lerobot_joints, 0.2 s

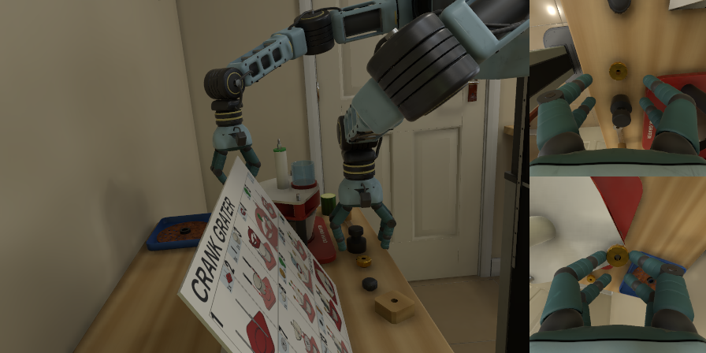R joints 86 12 -108 58 -84 72 -154, 567 -77 155, 0 0 -100, 94 35 0, 27, tips 18 -21 131, 19 22 131, -19 17 131, -19 -17 131. L joints 67 27 -110 110 -122 70 86, 317 58 48, 0 1 -100, 99 -11 0, 66, tips 18 41 131, 19 -41 131, -19 -41 131, -19 41 131. Torso joints 810. Base. Camera 480 814 414, 2 -96 -27, -99 0 -10
{"right_j1.pos": 85.7, "right_j2.pos": 11.8, "right_j3.pos": -108.0, "right_j4.pos": 58.2, "right_j5.pos": -83.5, "right_j6.pos": 71.6, "right_j7.pos": -154.2, "right_grip.pos": 24, "right_thumb_x.pos": 18.4, "right_thumb_y.pos": -21.5, "right_thumb_z.pos": 131.3, "right_index_x.pos": 18.6, "right_index_y.pos": 22.0, "right_index_z.pos": 131.1, "right_middle_x.pos": -18.6, "right_middle_y.pos": 16.7, "right_middle_z.pos": 131.0, "right_ring_x.pos": -18.6, "right_ring_y.pos": -17.2, "right_ring_z.pos": 130.7, "left_j1.pos": 66.5, "left_j2.pos": 27.3, "left_j3.pos": -110.3, "left_j4.pos": 109.6, "left_j5.pos": -122.0, "left_j6.pos": 70.3, "left_j7.pos": 85.9, "left_grip.pos": 59, "left_thumb_x.pos": 18.1, "left_thumb_y.pos": 41.0, "left_thumb_z.pos": 131.2, "left_index_x.pos": 18.6, "left_index_y.pos": -41.1, "left_index_z.pos": 131.0, "left_middle_x.pos": -18.6, "left_middle_y.pos": -41.2, "left_middle_z.pos": 131.1, "left_ring_x.pos": -18.6, "left_ring_y.pos": 41.1, "left_ring_z.pos": 130.9, "t1.pos": 810.4, "forward.pos": 0.0, "left.pos": 0.0, "turn_left.pos": 0.0}

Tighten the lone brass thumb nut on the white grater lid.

{"right_j1.pos": 85.7, "right_j2.pos": 11.8, "right_j3.pos": -108.1, "right_j4.pos": 58.2, "right_j5.pos": -83.6, "right_j6.pos": 71.6, "right_j7.pos": -154.2, "right_grip.pos": 9, "right_thumb_x.pos": 18.4, "right_thumb_y.pos": -6.5, "right_thumb_z.pos": 126.3, "right_index_x.pos": 18.6, "right_index_y.pos": 2.0, "right_index_z.pos": 124.1, "right_middle_x.pos": -18.6, "right_middle_y.pos": 0.7, "right_middle_z.pos": 124.0, "right_ring_x.pos": -18.6, "right_ring_y.pos": -1.2, "right_ring_z.pos": 123.7, "left_j1.pos": 66.5, "left_j2.pos": 27.2, "left_j3.pos": -110.3, "left_j4.pos": 109.7, "left_j5.pos": -122.0, "left_j6.pos": 70.3, "left_j7.pos": 85.9, "left_grip.pos": 60, "left_thumb_x.pos": 18.1, "left_thumb_y.pos": 41.5, "left_thumb_z.pos": 131.1, "left_index_x.pos": 18.6, "left_index_y.pos": -42.1, "left_index_z.pos": 131.1, "left_middle_x.pos": -18.6, "left_middle_y.pos": -41.2, "left_middle_z.pos": 131.1, "left_ring_x.pos": -18.6, "left_ring_y.pos": 40.7, "left_ring_z.pos": 130.9, "t1.pos": 810.4, "forward.pos": -0.1, "left.pos": -0.1, "turn_left.pos": 0.0}
